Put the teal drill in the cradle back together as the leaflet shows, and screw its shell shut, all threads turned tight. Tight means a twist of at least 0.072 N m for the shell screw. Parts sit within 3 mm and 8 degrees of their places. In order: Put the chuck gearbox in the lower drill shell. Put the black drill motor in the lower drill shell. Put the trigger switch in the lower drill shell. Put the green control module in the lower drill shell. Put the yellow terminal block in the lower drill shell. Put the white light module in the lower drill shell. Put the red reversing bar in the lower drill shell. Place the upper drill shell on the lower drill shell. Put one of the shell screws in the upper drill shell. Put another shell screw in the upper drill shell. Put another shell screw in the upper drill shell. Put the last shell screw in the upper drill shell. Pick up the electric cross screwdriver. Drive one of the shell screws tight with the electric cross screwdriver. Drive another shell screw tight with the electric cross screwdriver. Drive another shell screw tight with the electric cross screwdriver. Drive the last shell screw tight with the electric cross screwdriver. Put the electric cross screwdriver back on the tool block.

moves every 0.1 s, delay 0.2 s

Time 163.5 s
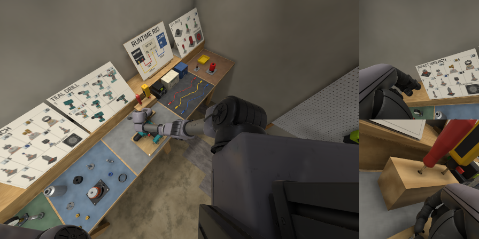C562 R432716366500600500505500600000t515535608i521553609m505544571r489540563l473537557e500643306 L386556258500600500599500488096t515512623i526395624m505394625r484394622l460398603e448569216 E417562

Rm500500497r500500497l500500498
R500497500
R500485500m500500497r500501498l500501498
R500471499
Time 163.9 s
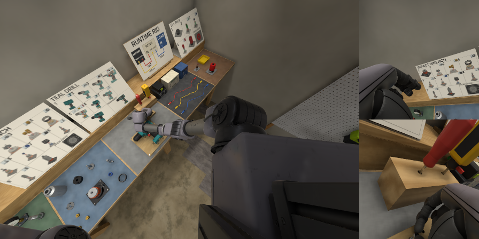C562 R432716366500600500505500600000t515535608i521553609m505544568r489540560l473537555e500643306 L386556258500600500599500488096t515512623i526395624m505394625r484394622l460398603e448569216 E417562

R500462493
R502460484m500501499r500501499l500501499
R504470470
R506482459499501500500
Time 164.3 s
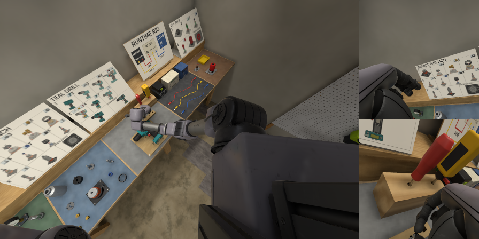C562 R432700362500600500505500600000t515535608i521553610m505544565r488541558l473539553e507646306 L386556258500600500599500488096t515512623i526395624m505394625r484394622l460398603e448569216 E417562

R506491451
R506497452
R506500454
R506502461
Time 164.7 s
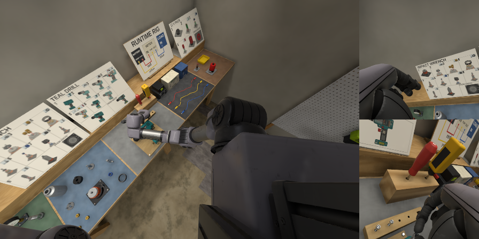C562 R434695346499600500506500600000t515535608i521553610m505545565r488542557l472539552e511649297 L386556258500600500599500488096t515512623i526395624m505394625r484394622l460398603e448569216 E417562

R503506473
R502509485
R501506493
R500502498
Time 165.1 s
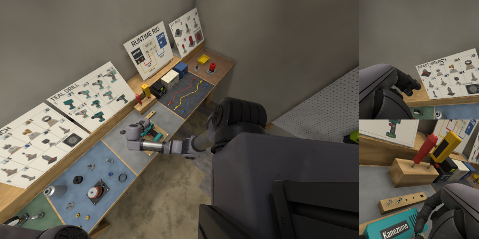C562 R436697331500600500506500600000t515535608i521553610m505545565r488542557l472539552e514651283 L386556258500600500599500488096t515512623i526395624m505394625r484394622l460398603e448569216 E417562

hold
hold
R500506501501500499500
R501511501502500499500
R501508500
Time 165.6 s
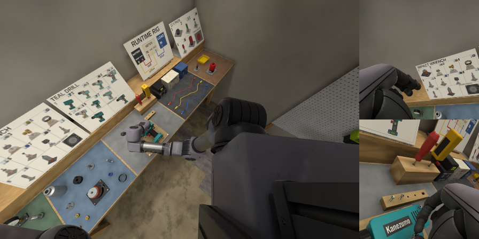C562 R436698330500600500506500600000t515535608i521553610m505545565r488542557l472539552e514651283 L386556258500600500599500488096t515512623i526395624m505394625r484394622l460398603e448569216 E417562

R501503500501500500500
hold
hold
hold
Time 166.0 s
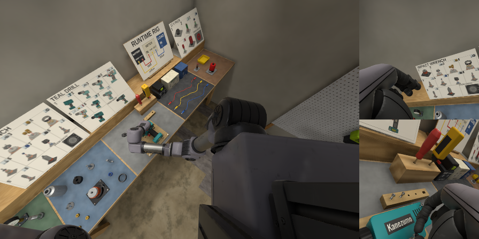C562 R437701331501600502506498600000t515535608i521553610m505545565r488542557l472539552e514651283 L386556258500600500599500488096t515512623i526395624m505394625r484394622l460398603e448569216 E417562

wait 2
R500502500
R500503500
R500504500
R500505500
R500505500
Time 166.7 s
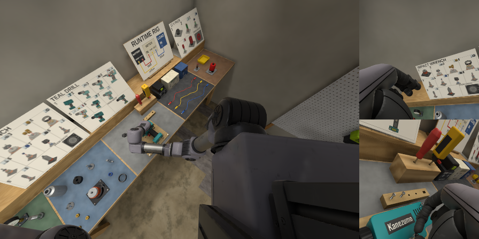C562 R437702331501600502506498600000t515535608i521553610m505545565r488542557l472539552e514651283 L386556258500600500599500488096t515512623i526395624m505394625r484394622l460398603e448569216 E417562

R500504500
R499504500
R500505500
R500505500
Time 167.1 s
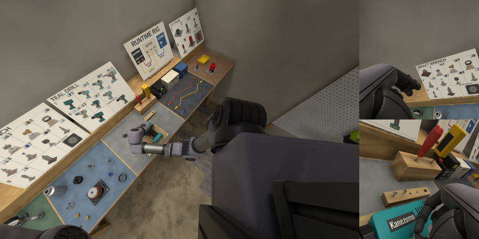C562 R437704331501600502506498600000t515535608i521553610m505545565r488542557l472539552e514651283 L386556258500600500599500488096t515512623i526395624m505394625r484394622l460398603e448569216 E417562

R500505500
R500505500
R500505500
R500505500
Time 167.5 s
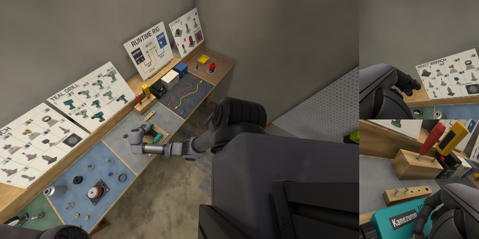C562 R436706331501600502506498600000t515535608i521553610m505545565r488542557l472539552e513651283 L386556258500600500599500488096t515512623i526395624m505394625r484394622l460398603e448569216 E417562

R500504500
hold
hold
hold
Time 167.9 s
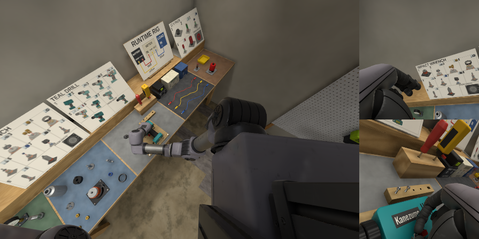C562 R436708331501600502506498600000t515535608i521553609m505545565r488542557l472539552e513651283 L386556258500600500599500488096t515512623i526395624m505394625r484394622l460398603e448569216 E417562

Rt501502499i500498499
Rt500501500i500499500
Rt500499500i500501500
hold
Rt500498500i500502500
Rt500497500i500506500m500499503r500499502l500499502
Rt500494500i501509500m500499505r500499505l500499504
Rt501496500m500500506r500499506l500499505
Rt500498500m500500506r500499506l500499505
Rt500501500
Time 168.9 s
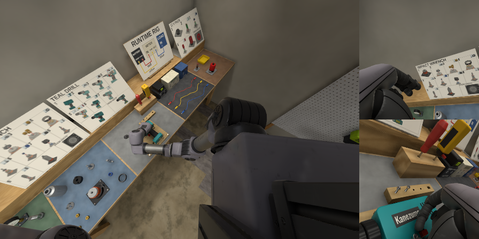C562 R437708331501600502506498600005t515532608i522558609m505544567r488541559l473538554e513651283 L386556258500600500599500488096t515512623i526395624m505394625r484394622l460398603e448569216 E417562

Rt500501500m500500503
Rr500500501
Rm500500501
hold
hold
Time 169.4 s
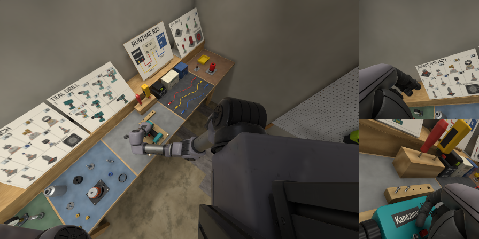C562 R437708331501600502506498600008t515530608i522563610m505544574r489540566l473537559e513651283 L386556258500600500599500488096t515512623i526395624m505394625r484394622l460398603e448569216 E417562

R499488501
R498476505
R493477521
R488486538499500500500
R485494547
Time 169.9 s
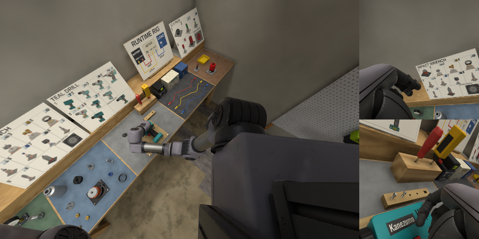C562 R436702332501600502506498600008t515530608i522563610m505544574r489540566l473537559e513651283 L386556258500600500599500488096t515512623i526395624m505394625r484394622l460398603e448569216 E417562

R486501545499500500500
R489506538499500501500
R491509530
R495512516
